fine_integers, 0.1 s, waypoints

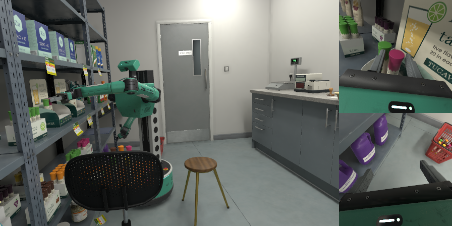R -68 -346 532, -43 -70 -57, -90 32 29, 110. L 838 21 1062, 99 -1 -13, -1 -100 0, 46. Base. Camera 1530 1391 1170, -81 -56 -17, -56 83 -5
-6777,-34592,53246,13971,-16946,3745,11000,83788,2066,106210,23582,-169,20663,4614,0,0,0

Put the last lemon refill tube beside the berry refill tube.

-6756,-34586,53254,14046,-16897,3802,11000,82231,2370,107064,23590,-120,20624,4614,17,1,0
